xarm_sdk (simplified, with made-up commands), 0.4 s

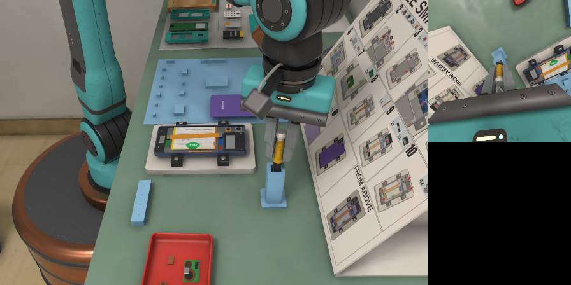R 594 -270 967, -3 -1 -100, -100 -3 3, 15. Camera 679 -702 1364, -30 69 -66, 93 37 -3
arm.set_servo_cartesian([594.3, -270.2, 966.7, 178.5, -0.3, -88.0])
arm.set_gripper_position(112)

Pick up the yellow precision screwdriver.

arm.set_servo_cartesian([573.1, -251.9, 1038.4, 179.3, -0.5, -63.9])
arm.set_gripper_position(0)
